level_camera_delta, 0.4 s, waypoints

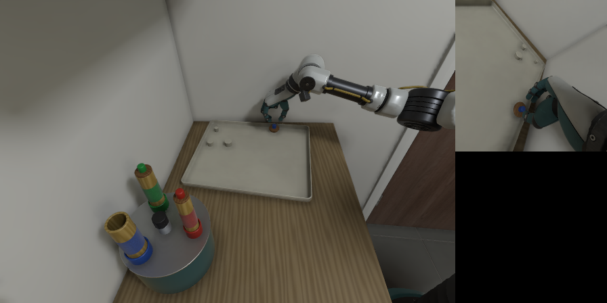R 137 500 732, 5 99 16, -98 2 19, 25, tips 15 26 124, 23 67 125, 6 67 125, -10 40 66, -22 39 59. Base. Camera 1325, -6 67 74, 100 9 0

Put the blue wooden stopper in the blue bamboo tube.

R505524511501499500501t500500500i500500500m500500500r500500500l500500499
